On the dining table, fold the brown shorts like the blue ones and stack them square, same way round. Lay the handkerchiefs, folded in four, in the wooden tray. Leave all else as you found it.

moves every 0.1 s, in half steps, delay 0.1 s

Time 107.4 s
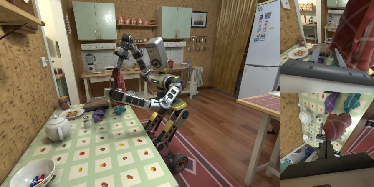C518 R463526488471590467561544566002e493504571 L444563482456508590589517542031e535583445

hold
L500500500500500500480
hold
hold
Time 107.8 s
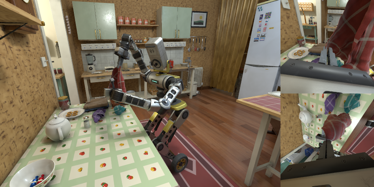C518 R463526488471590467561544566002e493504571 L444563482456508590589517542002e535583445

hold
hold
hold
hold
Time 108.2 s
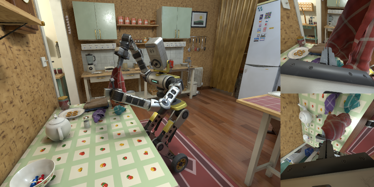C518 R463526488471590467561544566002e493504571 L444563482456508590589517542002e535583445

hold
hold
R501504502505488504500 L506498490496498497500
R501506502509474509500 L511494483491498496500e511478487
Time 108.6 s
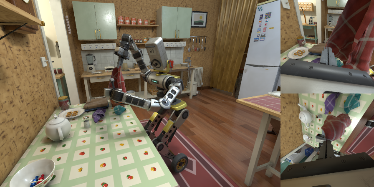C518 R463526488471590467561544566002e493504571 L444563482456508590589517542002e535583445

R503508501512468509500 L515492481488500495500
R501508502512468509500 L515494481488500495500
R501508502511468512500 L515496481489498497500
R504508503511468512500 L515492481489498497500
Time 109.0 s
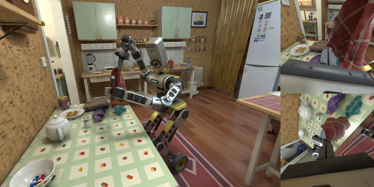C518 R463527488472591468543541580002e492504571 L446561478456516588589518542002e537578443

R504508503511468512500 L515492481488498495500
R501508502513468511500 L515494481488498495500
R501508502513468511500 L515494481488500495500
R503510501511468512500 L514494479489500497500
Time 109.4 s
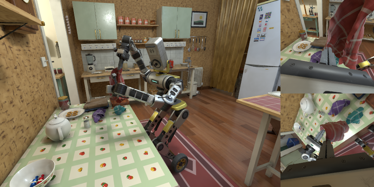C518 R464529489472591469519537591002e491504572 L449560474455525586589518542002e539575441

R502510504510468510500 L513494482489500497500
R502508504512468509500 L515494481488498495500
R501508502513468511500 L515492481488498495500
R503508501511468512500 L515494481488498495500
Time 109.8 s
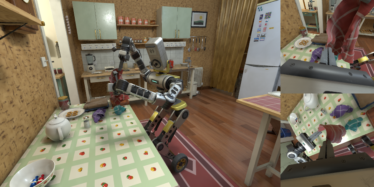C518 R464531489472591470494529595002e489505573 L452559469455533583589519541002e540571440

R503508501510468510500 L515494481489498497500
R501506502510470510500 L515494481489500497500
R501508502513470511500 L514492479488500495500
R501508502511468512500 L514492479488498495500
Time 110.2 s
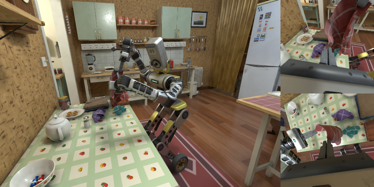C518 R465532489471591471470520593002e488505573 L455557465455541580589520540002e542568439

R503508501511468512500 L515492481488498495500
R504508503510468510500 L515494481488500495500e511478499
R504512503512466509500 L517494484486498496500
R504512503513466507500 L519494485486496496500
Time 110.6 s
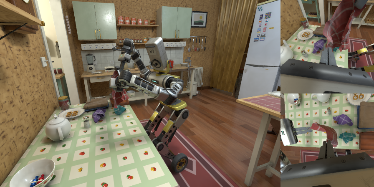C518 R465534490470591472448508585002e487506573 L458556461456549575590520539002e543563438

R504512503513466507500 L521494489484498495500
R504512503513466507500 L521494489484498495500
R504514503512464505500 L521494489484498495500
R505512502512464505500 L520494487486496494500
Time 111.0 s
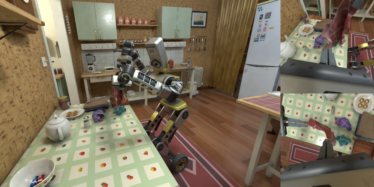C518 R466537490472592474428498569002e485507574 L463554458456559568590522539002e546560437

R504512503513464507500 L520494487485496492500
R504512503513466507500 L521492489484498495500
R504514503512466505500 L521492489484498495500
R505514502512464505500 L521494489484498495500
